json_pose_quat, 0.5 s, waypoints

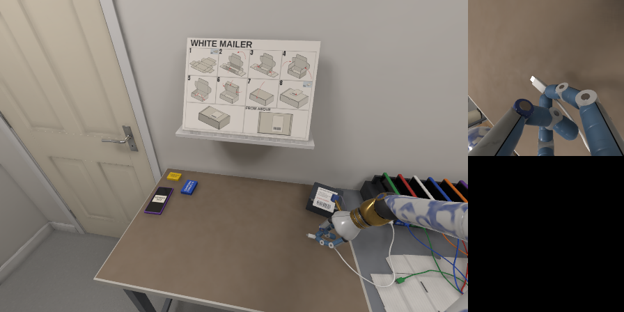R 491 -53 61, 8 55 -83, -11 -82 -55, 13, tips 0 28 101, 7 3 144, -6 4 144. Base. Camera 26 165 720, 79 13 -60, 17 -99 0
{"arm": {"position": [0.491, -0.053, 0.061], "rotation": [0.289, -0.955, 0.063, -0.022], "gripper": 0.013, "thumb": [0.000, 0.028, 0.101], "index": [0.007, 0.003, 0.144], "middle": [-0.006, 0.004, 0.144]}, "base": [0.000, 0.000, 0.000]}

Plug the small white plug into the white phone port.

{"arm": {"position": [0.500, -0.105, 0.095], "rotation": [0.204, -0.965, 0.115, -0.118], "gripper": 0.000, "index": [0.002, 0.003, 0.142], "middle": [-0.002, 0.003, 0.141]}}
